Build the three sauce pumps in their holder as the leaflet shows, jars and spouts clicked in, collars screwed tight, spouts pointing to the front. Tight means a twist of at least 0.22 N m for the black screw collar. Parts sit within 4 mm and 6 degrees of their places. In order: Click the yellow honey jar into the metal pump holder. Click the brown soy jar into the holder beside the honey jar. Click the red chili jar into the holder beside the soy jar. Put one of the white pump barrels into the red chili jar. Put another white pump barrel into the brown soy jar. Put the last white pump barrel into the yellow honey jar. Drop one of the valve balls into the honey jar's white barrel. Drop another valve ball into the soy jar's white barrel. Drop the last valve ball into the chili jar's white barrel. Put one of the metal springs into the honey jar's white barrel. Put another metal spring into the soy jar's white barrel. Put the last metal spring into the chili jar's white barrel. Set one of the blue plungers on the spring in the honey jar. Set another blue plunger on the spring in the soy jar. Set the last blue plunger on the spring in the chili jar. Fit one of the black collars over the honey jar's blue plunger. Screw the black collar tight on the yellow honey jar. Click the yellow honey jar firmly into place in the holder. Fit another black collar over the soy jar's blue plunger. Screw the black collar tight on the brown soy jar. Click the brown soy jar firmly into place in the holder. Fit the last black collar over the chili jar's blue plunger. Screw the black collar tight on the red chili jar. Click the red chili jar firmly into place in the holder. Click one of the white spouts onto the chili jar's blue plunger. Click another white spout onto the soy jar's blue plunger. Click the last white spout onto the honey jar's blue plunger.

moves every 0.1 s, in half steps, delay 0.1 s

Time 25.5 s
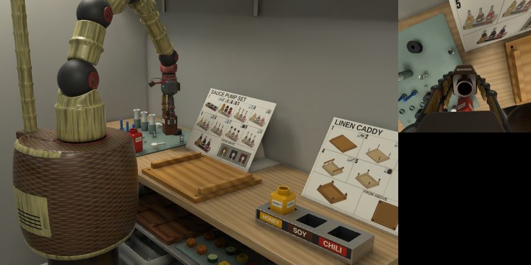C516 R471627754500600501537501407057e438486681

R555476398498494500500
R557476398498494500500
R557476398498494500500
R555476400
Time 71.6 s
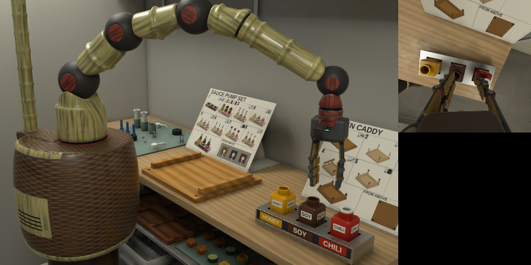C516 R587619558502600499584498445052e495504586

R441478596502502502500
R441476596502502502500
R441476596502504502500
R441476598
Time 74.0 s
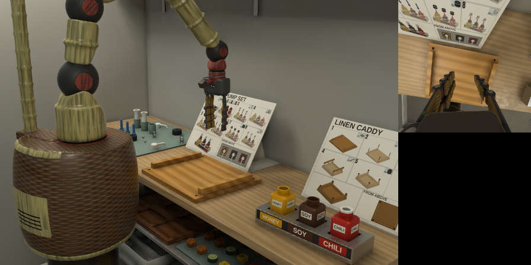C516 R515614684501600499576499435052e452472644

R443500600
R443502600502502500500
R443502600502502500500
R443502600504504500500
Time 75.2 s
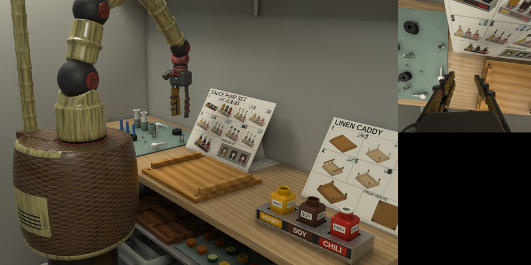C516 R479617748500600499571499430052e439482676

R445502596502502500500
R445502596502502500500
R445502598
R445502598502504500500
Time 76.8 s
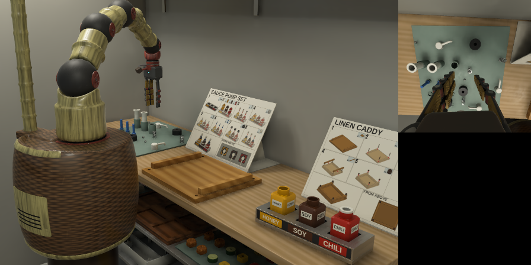C516 R445620806500600500567500426052e425512710

R500498498
R504498496
hold
R504496494
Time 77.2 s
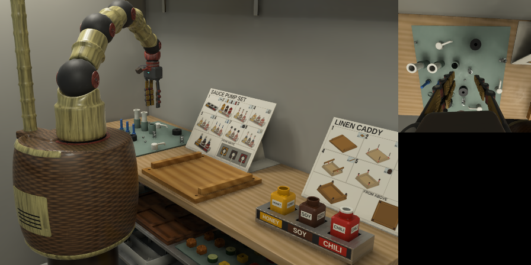C516 R446621807500600500567500426052e426512710

hold
R500496496
hold
B502505500
B507518500
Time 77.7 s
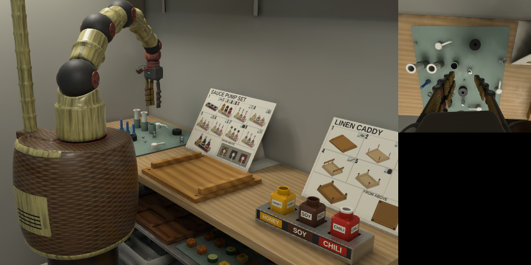C516 R446621807500600500567500426052e425512710

B513533500
B517543500
B519548500
B518546500
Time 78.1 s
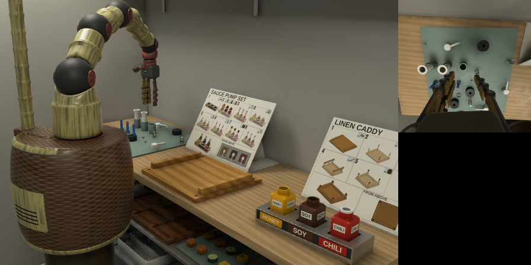C516 R438621820500600500567500426052e415513726

R503492490500500500500 B515538500
B509524500
hold
hold
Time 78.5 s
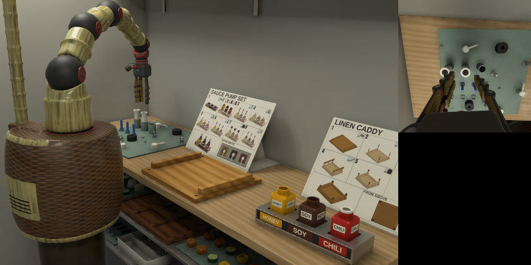C516 R429621832500600500567499426052e409511734

hold
hold
hold
hold
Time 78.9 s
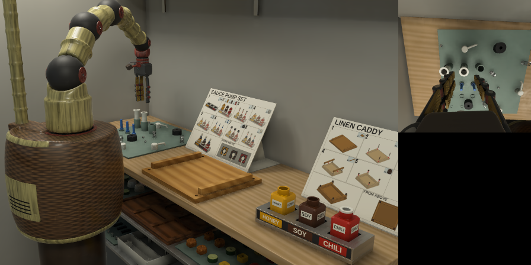C516 R430620831500600500567500426052e409512735

hold
hold
hold
hold
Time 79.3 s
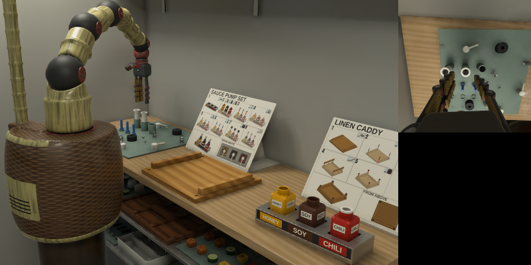C516 R430620831500600500567500426052e409512734

R500512496
R502528496
R502534496
R502526498
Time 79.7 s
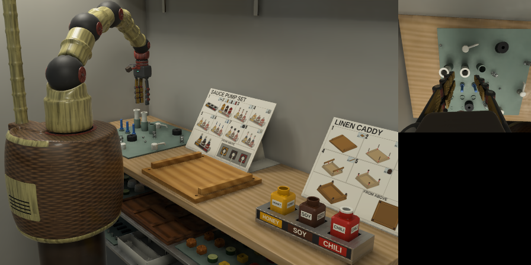C516 R430625831500600500567500426052e410515736

R500514496
hold
hold
hold
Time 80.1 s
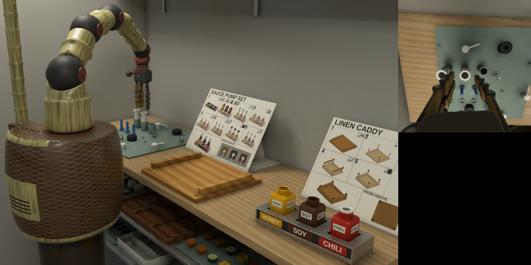C516 R430628831500600500567500426052e410516736

hold
R500496496
R500494496
hold
hold
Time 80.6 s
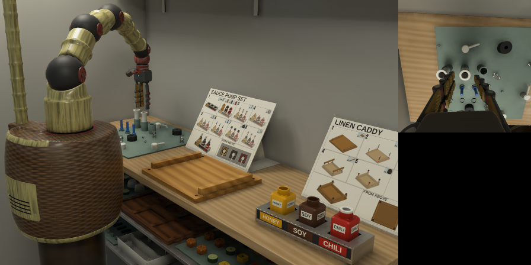C516 R430628831500600500567500426052e410516736

hold
R500514496
R502530496
R502536494
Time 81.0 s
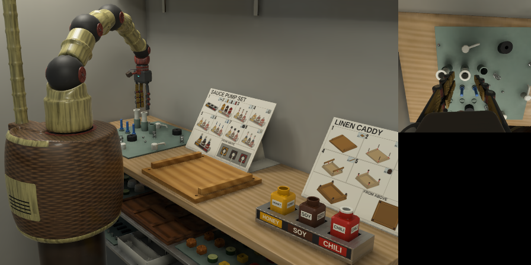C516 R430631831500600500567500426052e410518737

R502522496
R500510494
hold
hold
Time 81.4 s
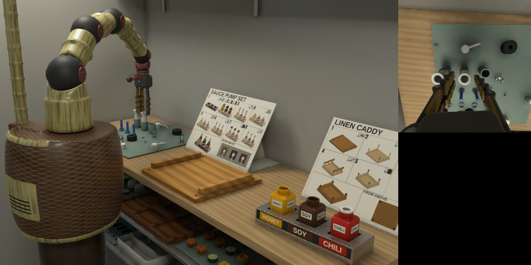C516 R430635831500600500567500426052e410519737

hold
R500498498500500500476
hold
hold
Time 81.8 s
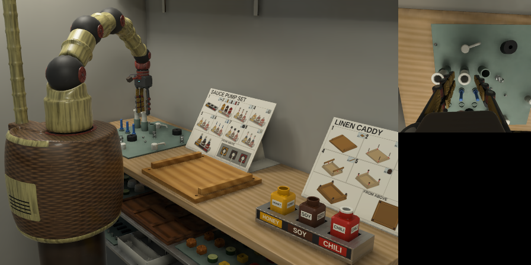C516 R430635831500600500567500426052e410520737

hold
hold
hold
hold
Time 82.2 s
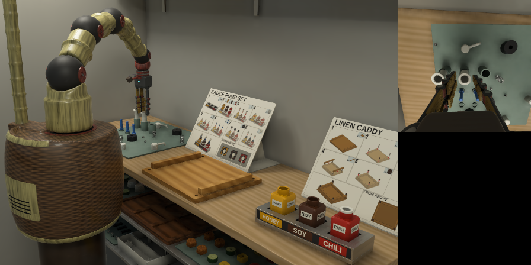C516 R430635831500600500567500426036e410520737

hold
hold
hold
R500490496500500500493
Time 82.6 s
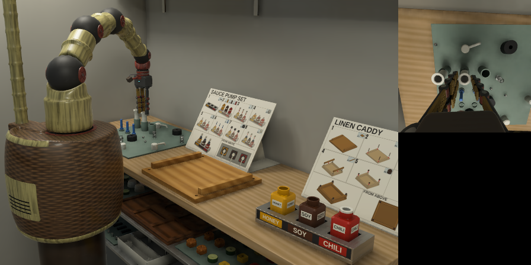C516 R430635831500600500567500426033e410520737

R500468496500500500504
R500438494
R505412484
R514404469
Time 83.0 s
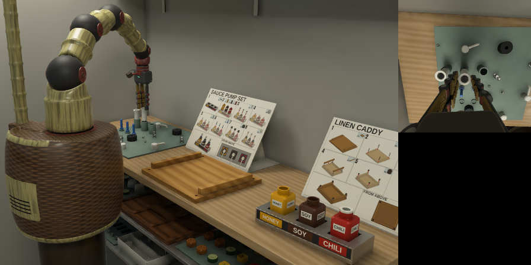C516 R431625830500600500567500426033e410513734

R532428440500502500500
R548460413
R555482400498504502500
R555484400
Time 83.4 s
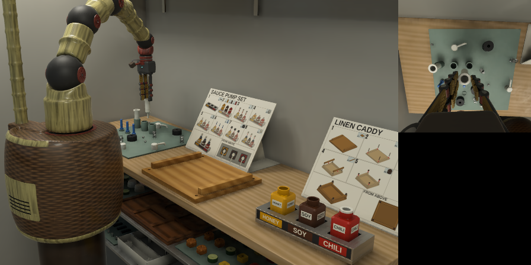C516 R439614815500600501566501425033e413497723

R553486400498502500500
R553486398498502500500
R553486398498504500500
R555486398
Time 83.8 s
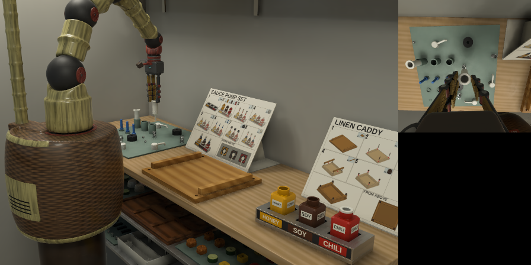C516 R451612794500600501564501423033e418486710

R555484398498504500500
R555486398
R555486400
R553488400498502500500
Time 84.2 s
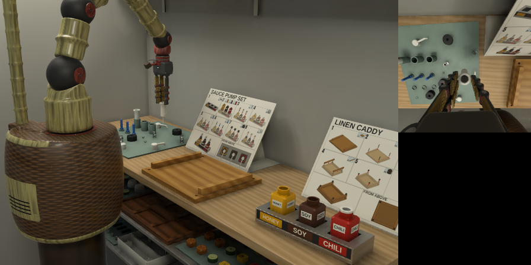C516 R463610773499600501563501422033e422479697

R555488400498504498500
R555488398
R555490398498502500500
R555490398500504500500
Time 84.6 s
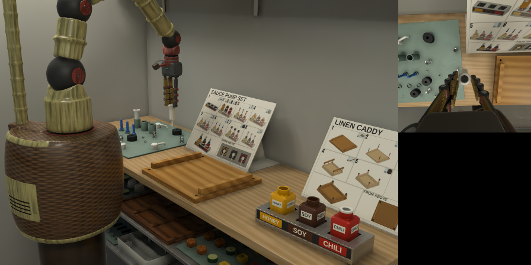C516 R474608752500600501561501421033e425473686

R555492398
R555492398498502500500
R555492400498504500500
R555492400
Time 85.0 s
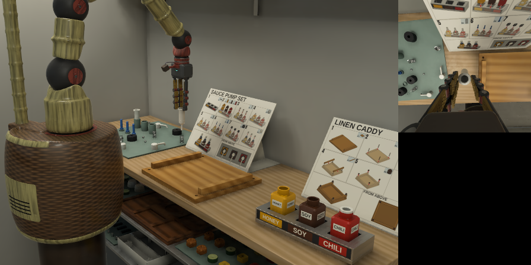C516 R486607730499600501559501419033e428470675

R555492400498502498500
R555492400498502498500
R553492400498504500500
R553492400
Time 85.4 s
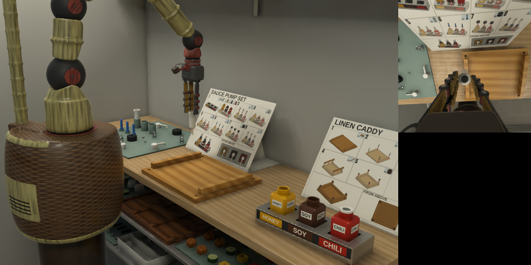C516 R497606709499600501557501418033e431468665

R555492400498502498500
R555492400498504498500
R555490400
R555490400
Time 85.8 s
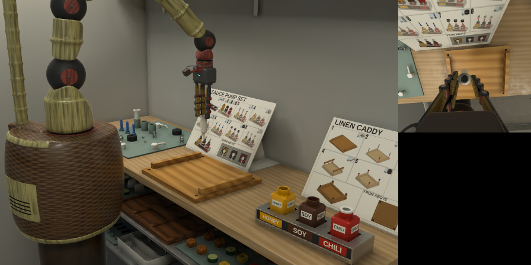C516 R509605688499600501556501417033e435468657

R555492400496502498500
R553492402496504500500
R553492402498504500500
R553492402
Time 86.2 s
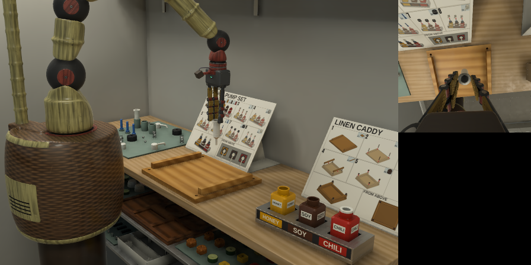C516 R521604667499600501554501416033e441470649

R553492400498502498500
R553490400498504498500
R555490400498504498500
R553492400
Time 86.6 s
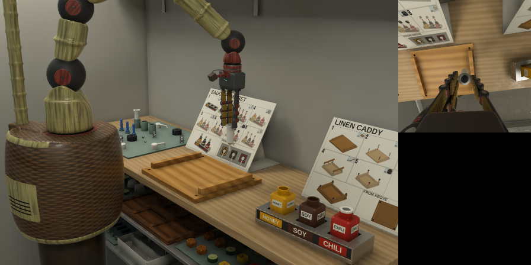C516 R533603646499600501552501415033e448473641

R553492402498502498500
R553492402498504498500
R553492402
R553492400498502500500
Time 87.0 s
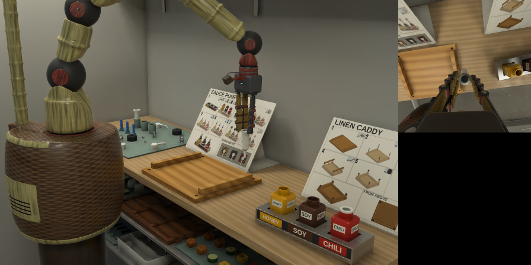C516 R544602625499600501550501414033e456477632

R553492400498504498500
R551492401498504498500
R551490401
R551490401498502498500
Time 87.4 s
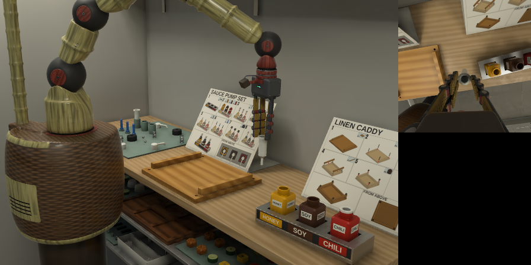C516 R556601604499600501549501413033e464485622

R553492402498504498500
R553492402
R551492401500502500500
R551492401500504498500
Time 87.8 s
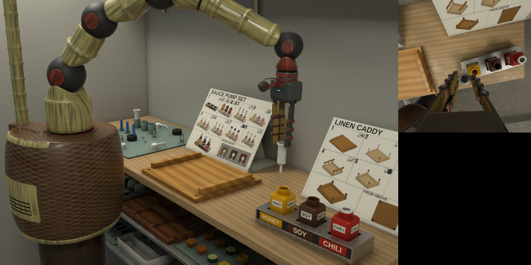C516 R568600583499600501547501412033e473496612

R551494399498504498500
R549494403
R544498417498502498500
R539502429
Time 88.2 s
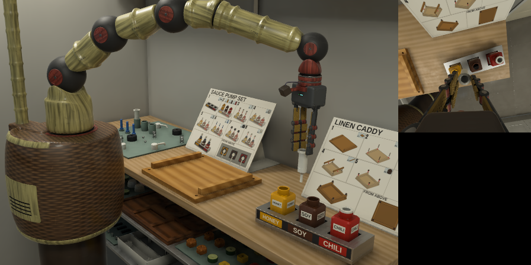C516 R579599562499600501545501411033e482514601

R528510442498502498500
R512534467
R501552492
R496554504
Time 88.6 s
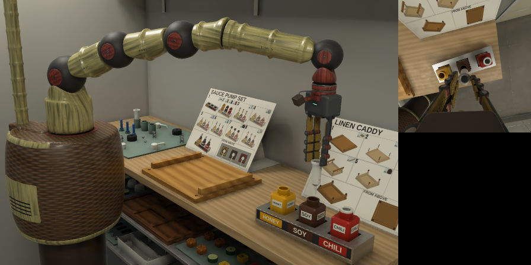C516 R584607554499600500544500410033e487528596

R494540506
R494520504
R494504500
hold
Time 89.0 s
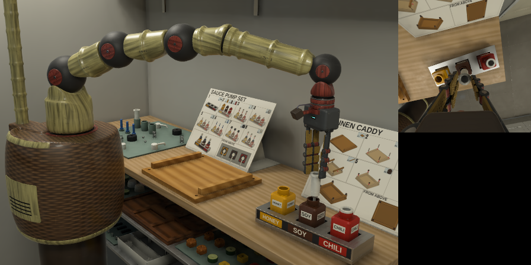C516 R584612554500600500544500410033e487529596

hold
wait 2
R494496504
R490496505
R490496505
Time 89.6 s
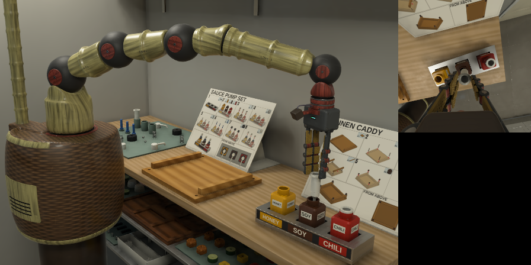C516 R583613555500600500544500410033e487528596

hold
hold
hold
R496506502
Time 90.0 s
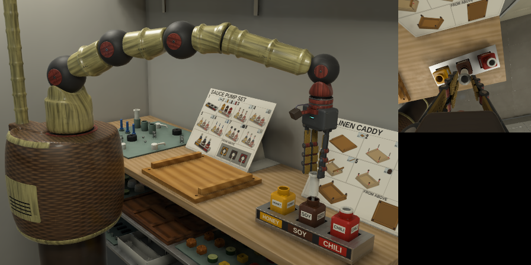C516 R583613555500600500544500410033e487527596

R496514502500498500500
R494514502500484500500
R494504502500470498500
R494498502500464498500
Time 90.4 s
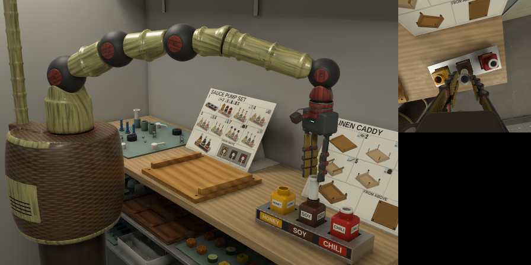C516 R583616555500600500551500414033e487528596

R494498500500464500500
R496500500500462500500
R496502500500462500500
R496500502500462500500
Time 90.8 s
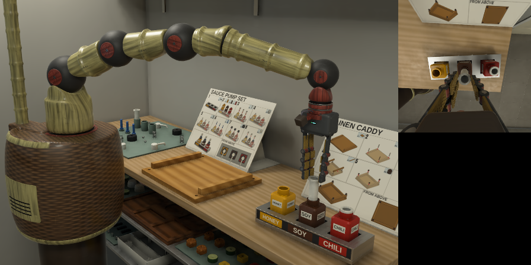C516 R583616555500600500573500431033e487529596

R494500502500466500500
R496498502500478498500
hold
R494494500
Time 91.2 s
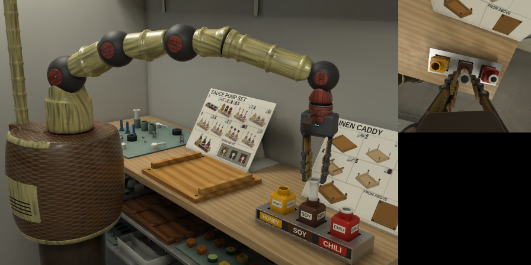C516 R583617555500600500585500447033e487529596

Re508540497
Re508540497
Re508542497
Re508538497
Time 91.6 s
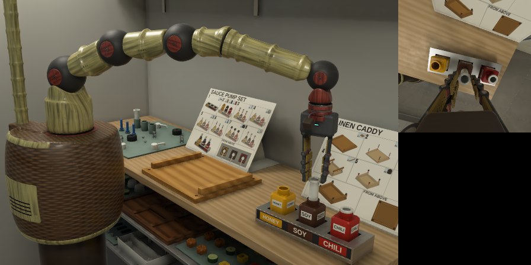C516 R583617555500600500585500447033e487529596

R496496502500500500500
hold
R494500500
R494514500
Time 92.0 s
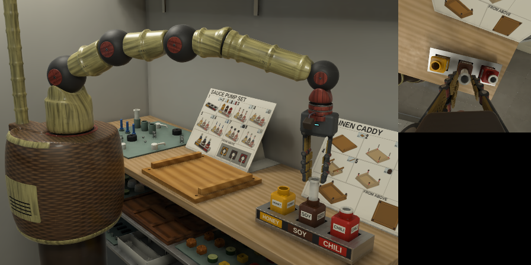C516 R583617555500600500585500447033e487530596

R494532500
R496544502
R496544502
R496538502
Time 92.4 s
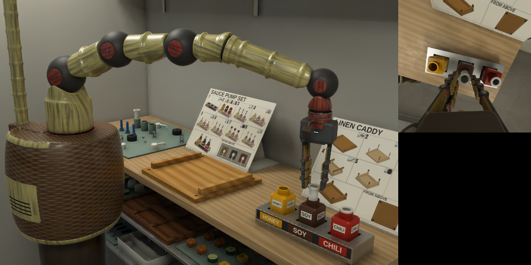C516 R583625555500600500585500447033e488534596

R494530500
R494514500
hold
hold
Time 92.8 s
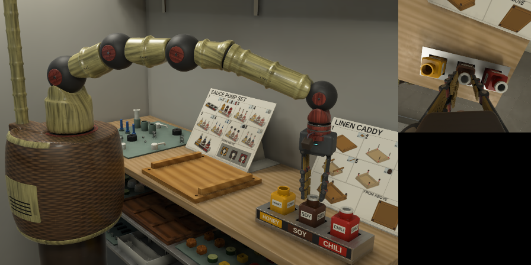C516 R583630555500600500585500447033e488536596

R496496502500500500519
hold
hold
hold
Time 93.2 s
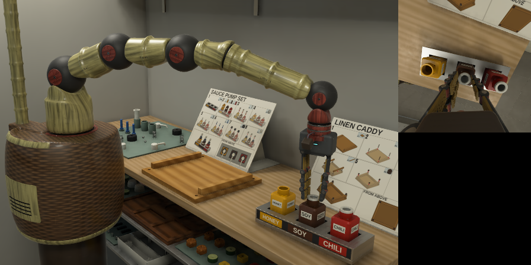C516 R583630555500600500585500447036e488537596

hold
hold
hold
R494496500
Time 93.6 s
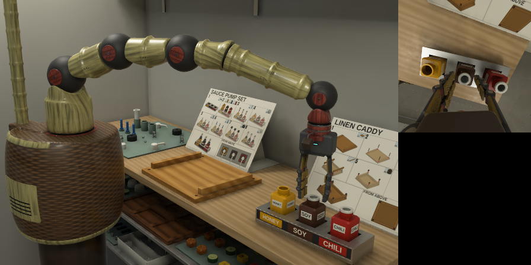C516 R583630555500600500585500447052e488536596

R494492502
R491470507
R487448517
R471446544
R453462573500502500500
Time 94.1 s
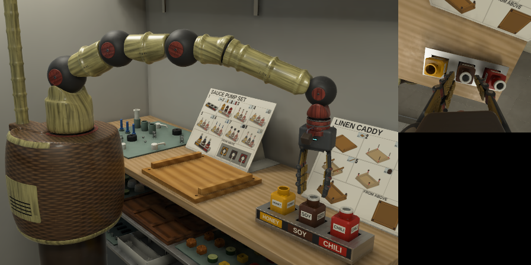C516 R582624558500600500585500447052e485526599

R443472590
R441474594500502500500
R443476594502504502500
R443476594
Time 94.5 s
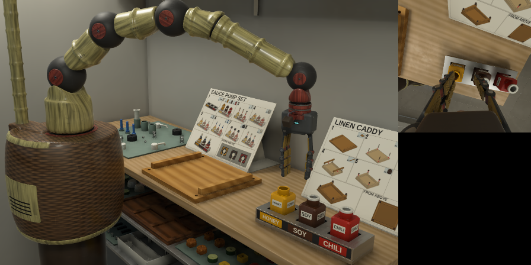C516 R570619577501600499584499446052e477505609

R443478594502502502500
R443478596502502500500
R443476596
R441476596502502502500
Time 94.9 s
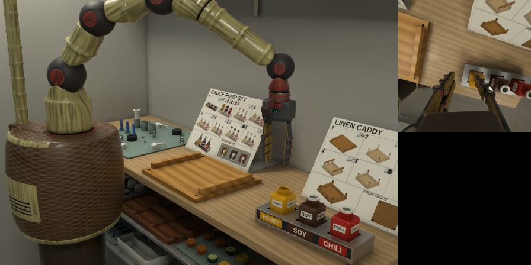C516 R559615597501600500583499444052e468492620

R443476596502504502500
R443478596
R443480596502502502500
R443484596502502502500
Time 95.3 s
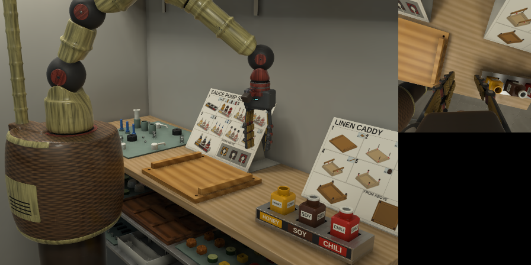C516 R547611618501600500582499442052e458482630

R443488596502504502500
R443492596
R443496598502502500500
R443498598502502500500
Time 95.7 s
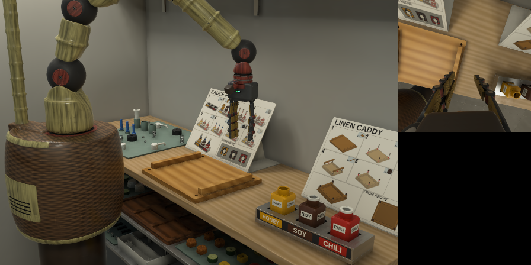C516 R535610639501600500581499441052e450476639

R443500598
R443502596502502502500
R443500596502504500500
R443500596502504500500
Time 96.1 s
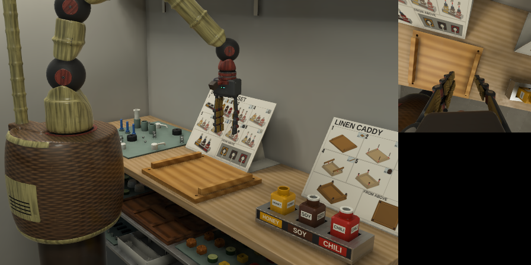C516 R524611659501600500579499439052e443473648

R441500598
R443502598502502502500
R443502596
R445500596502502500500
